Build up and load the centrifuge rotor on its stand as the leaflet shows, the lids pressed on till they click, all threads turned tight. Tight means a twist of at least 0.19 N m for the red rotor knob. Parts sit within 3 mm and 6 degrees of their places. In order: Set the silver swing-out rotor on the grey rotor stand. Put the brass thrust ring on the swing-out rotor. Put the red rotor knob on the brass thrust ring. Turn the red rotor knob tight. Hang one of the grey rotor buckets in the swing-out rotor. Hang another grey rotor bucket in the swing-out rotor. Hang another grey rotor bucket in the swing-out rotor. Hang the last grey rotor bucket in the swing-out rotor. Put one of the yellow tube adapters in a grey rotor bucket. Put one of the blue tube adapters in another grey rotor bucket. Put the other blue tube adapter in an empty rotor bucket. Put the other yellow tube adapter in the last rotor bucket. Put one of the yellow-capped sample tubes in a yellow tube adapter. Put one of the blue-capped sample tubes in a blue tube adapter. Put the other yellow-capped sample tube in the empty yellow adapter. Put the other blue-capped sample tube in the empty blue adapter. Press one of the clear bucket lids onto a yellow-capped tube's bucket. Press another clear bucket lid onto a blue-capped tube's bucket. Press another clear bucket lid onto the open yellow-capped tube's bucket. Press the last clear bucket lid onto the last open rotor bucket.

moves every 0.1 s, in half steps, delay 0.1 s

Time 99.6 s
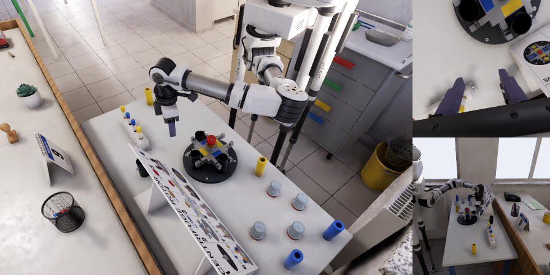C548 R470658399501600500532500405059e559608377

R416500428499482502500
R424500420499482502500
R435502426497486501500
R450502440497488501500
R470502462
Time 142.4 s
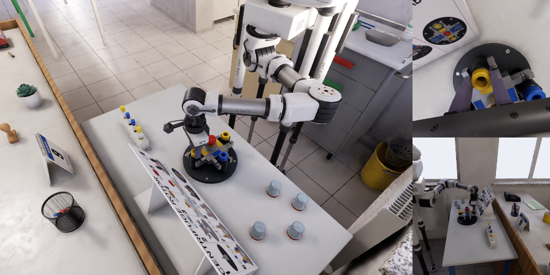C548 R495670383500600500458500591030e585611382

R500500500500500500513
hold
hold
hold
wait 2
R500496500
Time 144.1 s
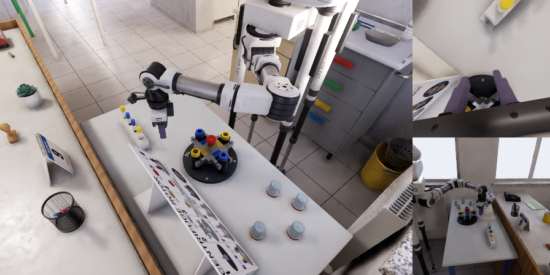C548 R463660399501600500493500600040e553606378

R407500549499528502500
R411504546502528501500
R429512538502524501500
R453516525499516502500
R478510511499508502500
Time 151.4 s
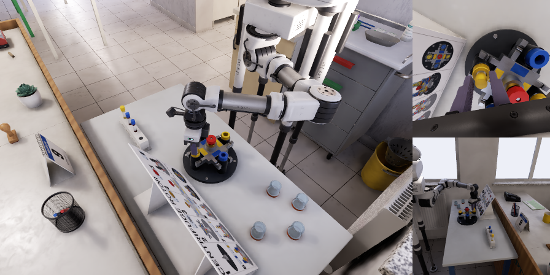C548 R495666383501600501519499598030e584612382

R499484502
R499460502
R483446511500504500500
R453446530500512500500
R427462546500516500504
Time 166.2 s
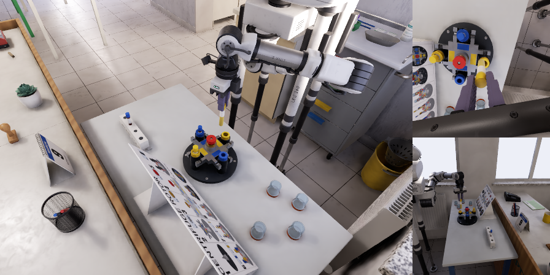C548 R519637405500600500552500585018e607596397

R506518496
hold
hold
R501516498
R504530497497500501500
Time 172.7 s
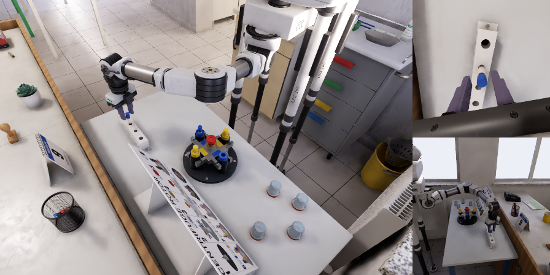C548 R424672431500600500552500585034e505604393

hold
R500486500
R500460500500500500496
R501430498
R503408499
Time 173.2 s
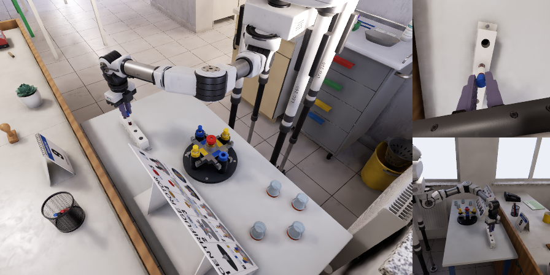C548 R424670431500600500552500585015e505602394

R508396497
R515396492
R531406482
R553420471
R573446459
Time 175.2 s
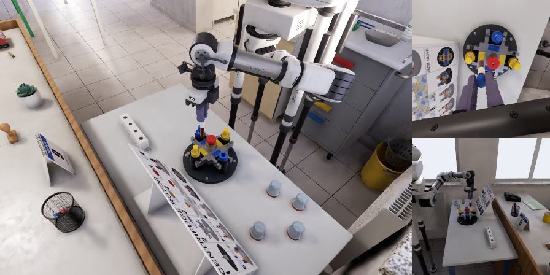C548 R503634388500600500552500585015e591595388

R573526459e564520533
R543538473e542500528
R519534489e519486519
R506516496
hold
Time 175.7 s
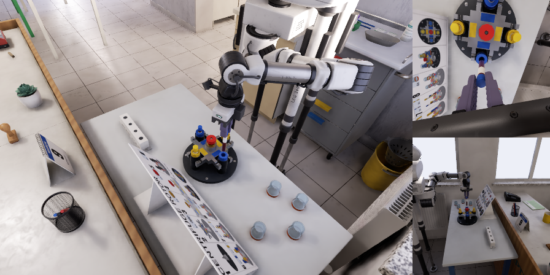C548 R519641379500600500552500585015e606596397

hold
hold
R499516502
R499530502497500501500
R500532500
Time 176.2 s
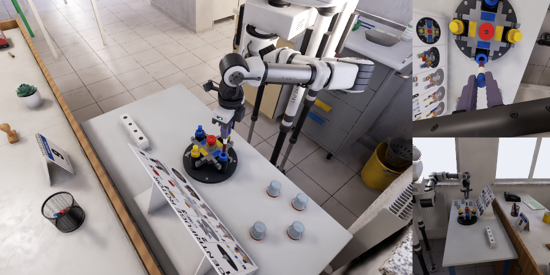C548 R519642379500600500552500585015e607596397

R500530500
R500542500
R500556500
R500564500
R500562500
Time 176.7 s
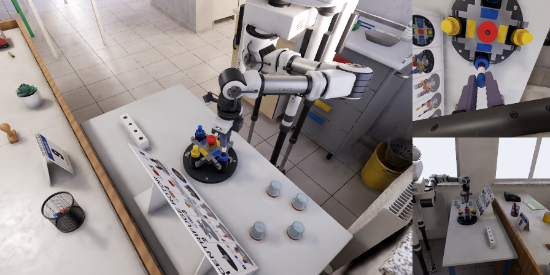C548 R519654379500600499552501585015e608602396

R500546500
R500528500
R500514500
hold
hold
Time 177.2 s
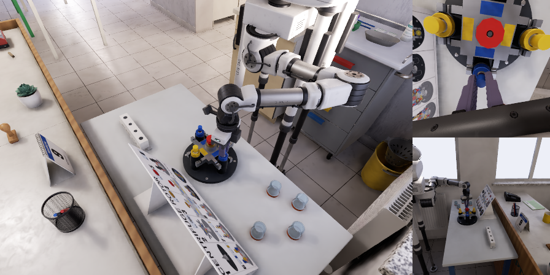C548 R519665379500600499552501585015e608607395

R500502500502500501512
hold
hold
hold
R500488500
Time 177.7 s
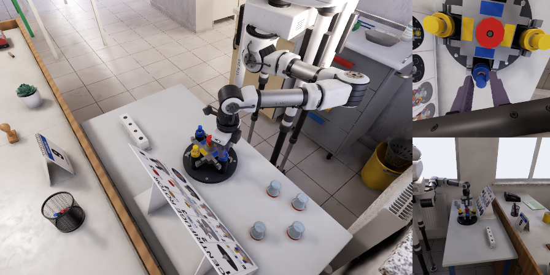C548 R519665379499600500552501585027e608607395

R500464500
R508450484498496499506
R521448455500488500500
R529464430500484500510
R537488415500484500500
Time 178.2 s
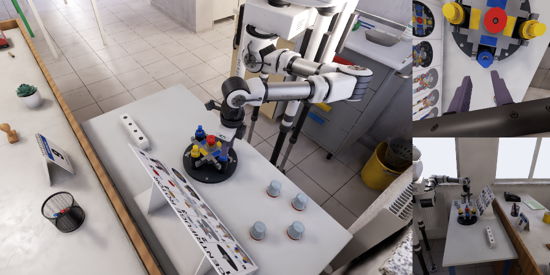C548 R522655373499600499547501588040e609603396

R539508410500482500509
R540522413500482500500
R539532415501484498510
R538538414499484497500
R536540417498484499500
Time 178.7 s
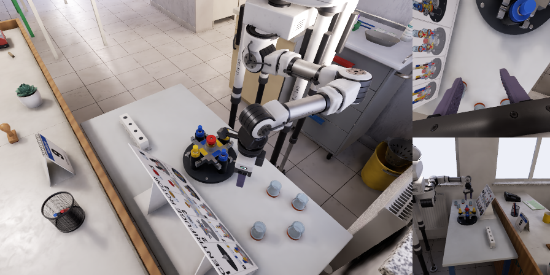C548 R533659349500600501532499595062e610605396

R535544419498482499500
R535546419498482499500
R534548421500484500500
R531542431500486500500
R523532447498490499500
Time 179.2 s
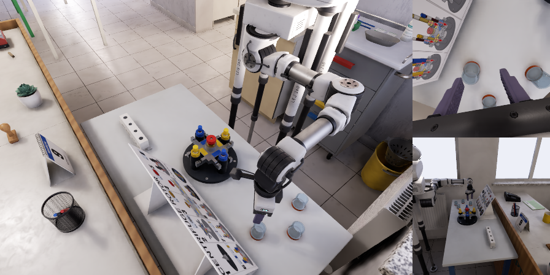C548 R542670329500600501518499598062e606612392

R514520469498494499500
R505508487
hold
hold
hold
R498524499
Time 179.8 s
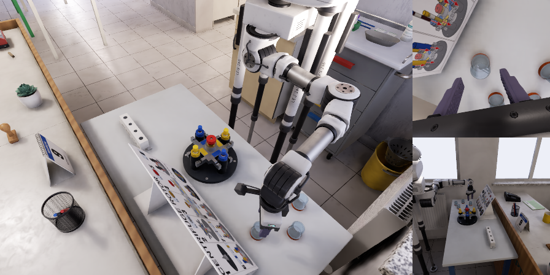C548 R546675321501600500513499599062e603615390

R496548498
R496560498
R498558499
R500546500
R500530500
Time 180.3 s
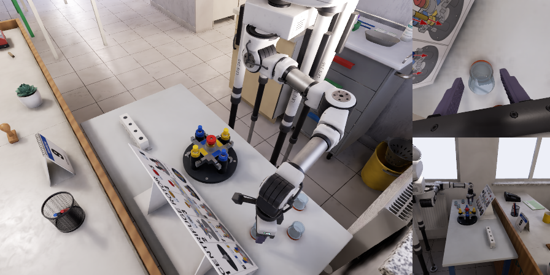C548 R545688321501600501513499599062e603620390

R500514500
R499506502
hold
R500500500
R500500500499498502460
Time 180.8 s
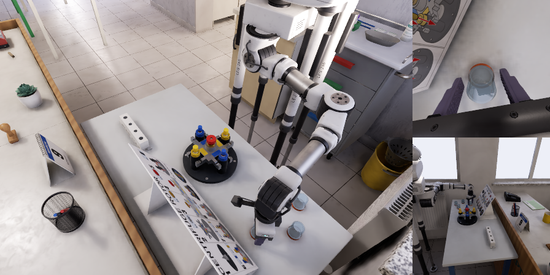C548 R545691321501600500513500599062e602622390

R500500500499498502460
R500500500500500500460
hold
R500500500500500500460
R500500500500500500460
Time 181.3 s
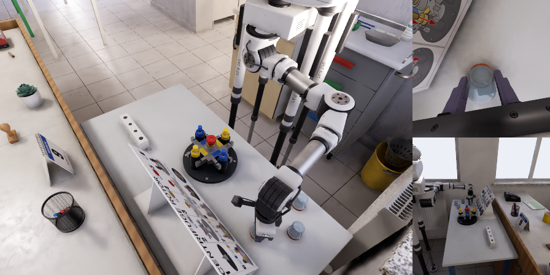C548 R545691321500600500512500599042e603622390

R500496500500500500490
R500474500500500500490
R500448500500500500490
R498422504
R497404505
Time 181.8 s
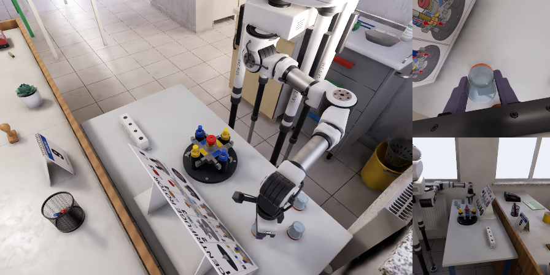C548 R545683321500600500512500599042e603620390

R493398510
R487400516e496458503
R479406528
R469416538
R456440556
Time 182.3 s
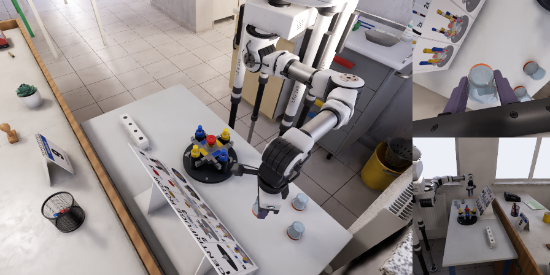C548 R541656326500600500512500599042e603607391

R443468572
R437490578
R435498579
R434502581
R436500582
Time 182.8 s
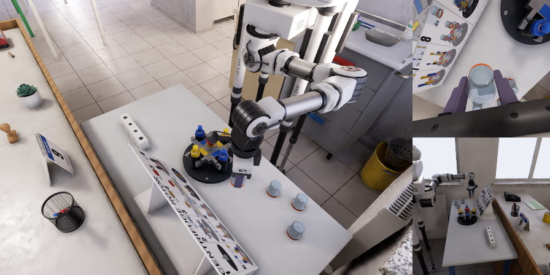C548 R525650346501600500512500599042e602601392

R436500582
R434500581
R436500582
R436502582
R437506580
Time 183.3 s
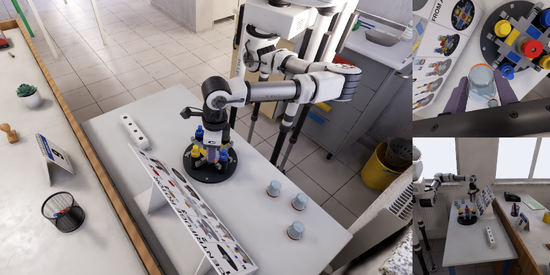C548 R507650368500600500512500599042e595597389

R439510575
R457520554
R475528532
R488520514
hold
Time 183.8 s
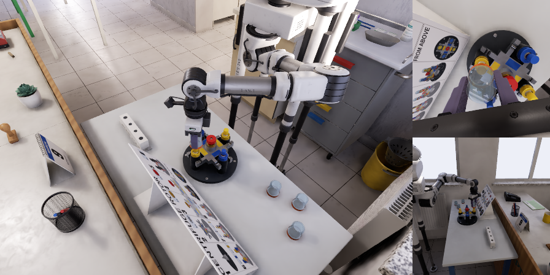C548 R495655383500600500512500599042e585596385

hold
hold
hold
R501524498
R501546498
R498552499
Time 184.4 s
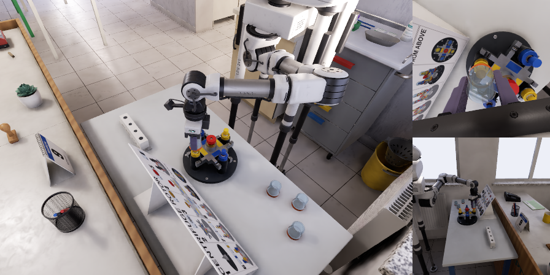C548 R495657383500600500512500599042e585597385

R498548499
R500536500
R500526500
R500520500
R500518500
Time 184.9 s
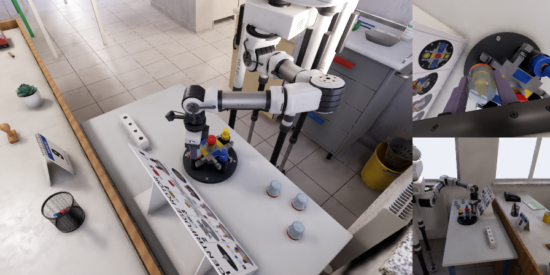C548 R495669383500600500512500599042e584603383

R500524500
R500532500
hold
hold
hold
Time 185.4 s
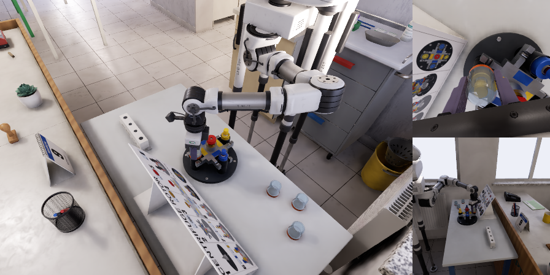C548 R494670383500600499512501599042e584603383

hold
R500516500
R500508500
R500504500
R500502500502500501512
hold
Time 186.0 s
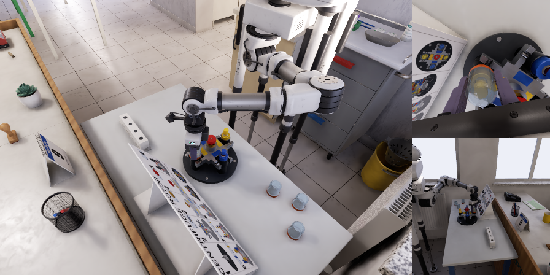C548 R494670383500600499512501599042e584603383

hold
hold
hold
hold
R500496500
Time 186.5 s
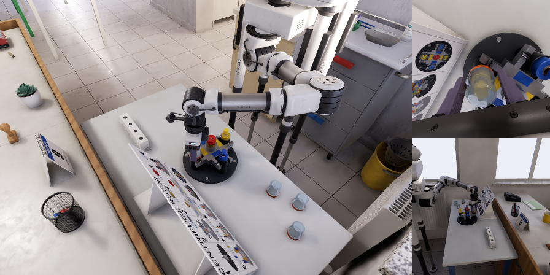C548 R494671383500600500512500599054e584604383

R500484500
R500470500
R502458501499500497500
R502452501
R500456500
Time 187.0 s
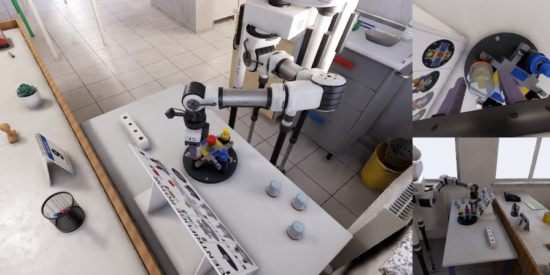C548 R495665383500600500512500599054e584601384

R501468498
R499484497
hold
hold
R500500500500500500460
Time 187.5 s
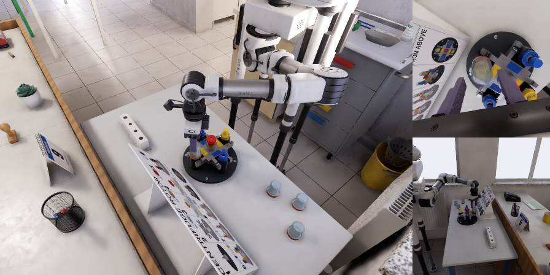C548 R494657383501600500512500599054e584597384

hold
hold
hold
hold
hold
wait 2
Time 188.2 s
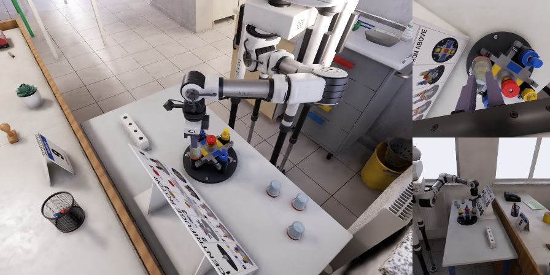C548 R494657383501600500512500599014e584597384

R500502500
R500508500
R499512502
R499514502
R500516500
R503520499
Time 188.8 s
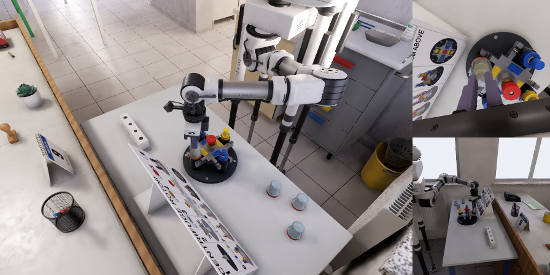C548 R494659383501600500512500599014e584598384

R501526498
R501532498
R501538498
hold
R501540498
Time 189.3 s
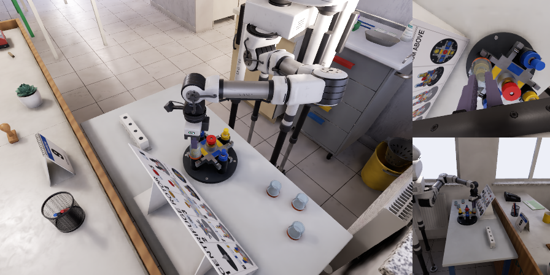C548 R494659383500600499512501599014e584598384

hold
hold
R501514498
R506490496501500498504
R527466478500498500500
R554450460500496500512
